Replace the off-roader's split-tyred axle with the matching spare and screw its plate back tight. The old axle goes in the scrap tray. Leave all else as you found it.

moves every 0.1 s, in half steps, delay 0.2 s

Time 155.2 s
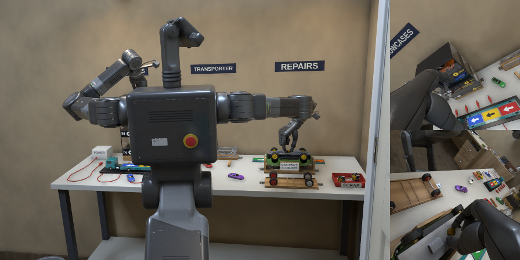C514 R604637669500600500405500470006t515532625i515562626m506543574r490541566l479539560e600574611 L435572683500600499495499400096t515512623i521394624m504394625r487393622l472396602e373566633

R499498497500568500500t502512496i502488496m500500497r500500497l501500497
R499498497501598498500t502512496m500500497e558486401
R499496497503614499500t502513496m500500497r500500497l501501497
R499496497502618501500i502488496m500500497r500500497
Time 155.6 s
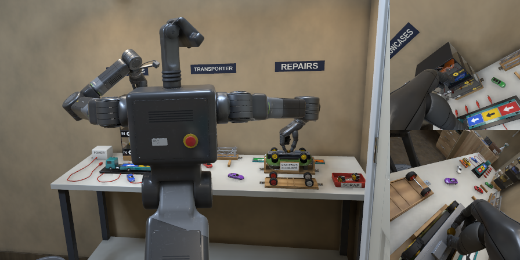C514 R604637669501600499401501511004t515533624i516561625m506544571r490540563l479539557e607573599 L435572683500600499495499400096t515512623i521394624m504394625r487393622l472396602e373566633

R499496497502610501500m500500497l500500498
R499496497502600501500m500500497r500500497l500500498
R499498497503590499500
R498498499502580501500m500500497r500501497l500501498
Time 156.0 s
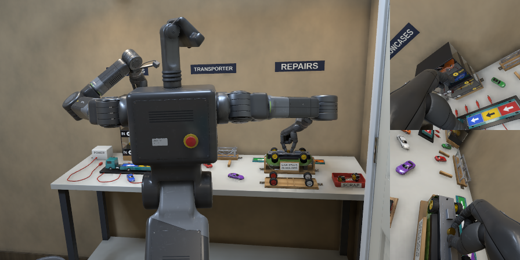C514 R604637669501600499429501570004t514534624i516561625m506544568r490540561l479540555e613569583 L436572683500600499495499400096t515512623i521394624m504394625r487393622l472396602e373566633

R498496499500572500500
R498496499500568500500m500500497r499501498l500501498
R496498498500568500500
R496498498500568500500
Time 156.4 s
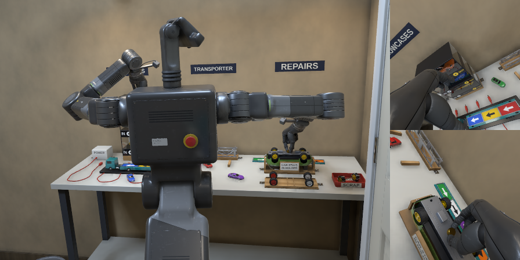C514 R604637669500600499475501597004t514533624i516561625m506544565r491541558l479541552e615566573 L435572683500600499495499400096t515512623i521394624m504394625r487393622l472396602e373566633

R496498498500570500500t503512496i501489496m500501499r500501499l500501499
R498498499500574500500
R499496502501586498500
R499496502501596498500e493510548
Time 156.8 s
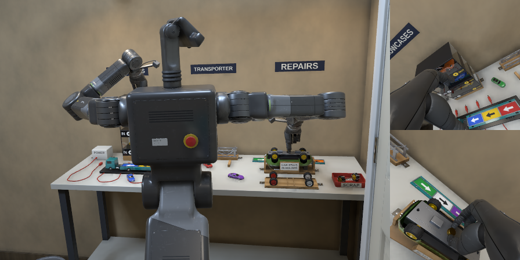C514 R604637668500600499527501596004t515533624i516561625m507545563r490542556l478542551e616566572 L435572683500600499495499400096t515512623i521394624m504394625r487393622l472396602e373566633

R499496502500608500500
R499496502500614500500
R499496502498620499500
R497496501498622499500e464524600
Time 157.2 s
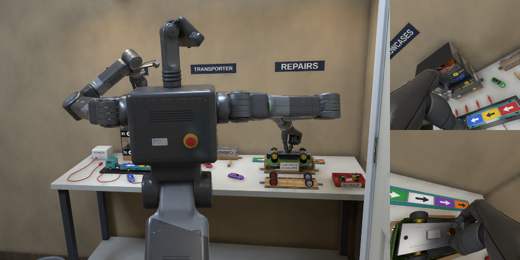C514 R604637669499600500576501565005t515533624i516560625m507545563r490542556l478542551e614568579 L436572683500600499495499400096t515512623i521394624m504394625r487393622l472396602e373566633

R498496499498622499500
R498496499498620499500
R498496499497620501500
R498496499497612501500e451520570
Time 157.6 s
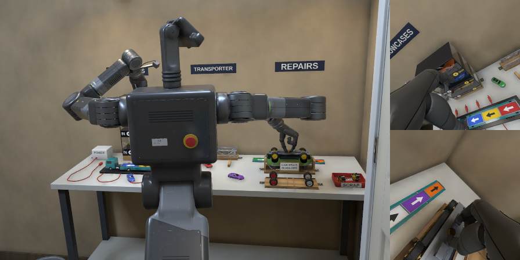C514 R604637669500600501599501489005t515533624i516560625m507545563r490542556l478542551e608573597 L435572683500600499495499400096t515512623i521394624m504394625r487393622l472396602e373567634

R496498498497576501500
hold
R497498496499508502500
hold
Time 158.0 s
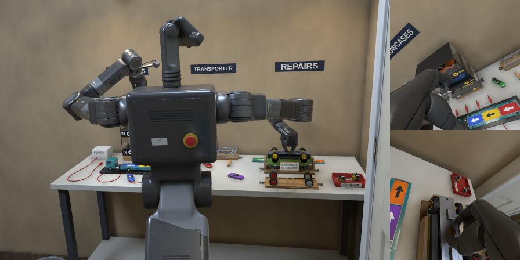C514 R604637669500600500574500433005t514533624i516561625m507545563r490542556l478542551e599577610 L435572683500600499495499400096t515512623i521394624m504394625r487393622l472396602e373566633

R498496499
hold
R498496499500498500500t502507499i501495499
R498496499500494500500t500499500i500499500
R498492499501484498500i500501500
